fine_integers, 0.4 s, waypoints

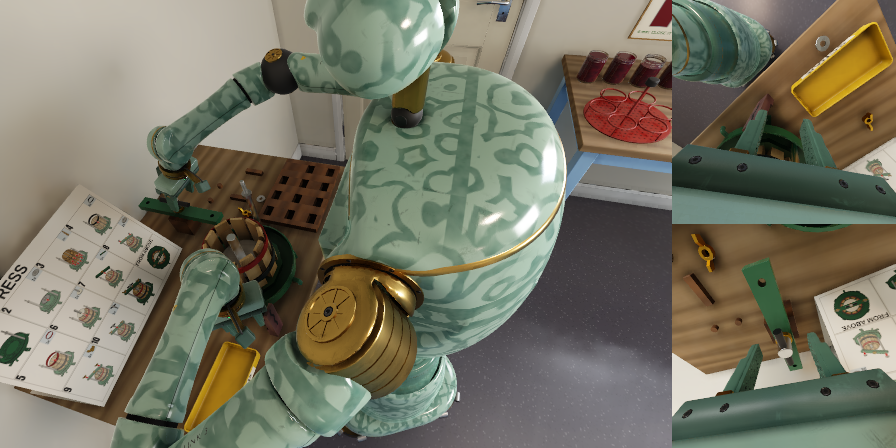R 626 -94 958, 33 -1 -94, 4 100 0, 60. L 302 180 959, 0 -1 -100, 80 60 -1, 45. Base. Camera 15 359 1628, 22 -56 -80, -96 -29 -6
62551,-9367,95814,595,28012,-102,6034,30169,17976,95873,14102,28016,-153,4499,0,0,0

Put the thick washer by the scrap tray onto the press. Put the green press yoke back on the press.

63997,-10040,95355,-151,27000,27,6034,28458,26281,89342,4705,31054,-123,4499,6,4,-1
